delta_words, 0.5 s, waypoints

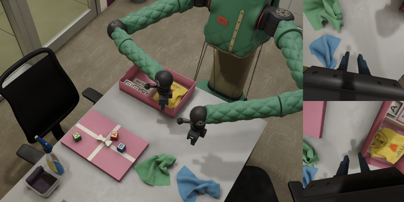R 72 1411 1069, 0 100 1, 0 -1 100, 29. L 223 1410 853, 0 100 0, 50 0 87, 26. Base. Camera 2324, 1 79 61, 100 -1 0

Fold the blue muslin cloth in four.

R right 65 down 32 near 180 ccw 31 close 3 L left 5 down 31 near 159 ccw 4 B500500500
